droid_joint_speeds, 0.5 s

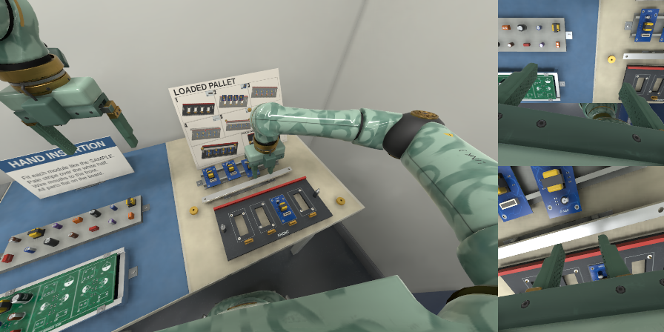R joints 86 30 -89 97 112 -105 90, 485 -119 74, -1 0 -100, 17 -98 0, 46. L joints 127 50 -103 107 148 -114 93, 456 242 288, 0 0 -100, 0 -100 0, 110. Torso joints 310. Base. Head -10 50. Camera 153 -13 521, 63 -11 -77, -17 -98 0

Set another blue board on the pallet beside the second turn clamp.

[-0.02, -0.41, 0.07, -0.81, -0.04, 0.03, -0.41, 0.58, 0.00, 0.00, 0.00, 0.00, 0.00, 0.00, 0.00, 0.00, 0.000, 0.000, 0.000, 0.000, 0.00, 0.00]
